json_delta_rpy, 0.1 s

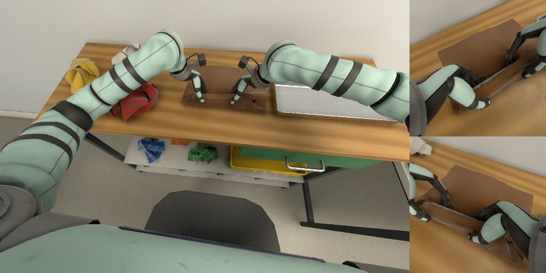R 506 -24 876, -39 50 -77, 89 1 -45, 26, tips 10 20 104, 17 59 105, 4 59 105. L 502 74 876, -41 -42 -81, -89 -1 45, 38, tips 13 -15 104, 17 -65 105, 4 -65 105. Base. Head 8 55. Camera 147 10 1313, 43 8 -90, 14 -99 -2

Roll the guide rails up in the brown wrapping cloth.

{"right": {"grip": 0.14}, "left": {"grip": 0.37, "thumb": {"thumb_x": 0.1, "thumb_y": -2.7, "thumb_z": 0.0}, "index": {"index_x": 0.0, "index_y": 2.4, "index_z": 0.0}, "middle": {"middle_x": 0.0, "middle_y": 2.4, "middle_z": 0.0}}}
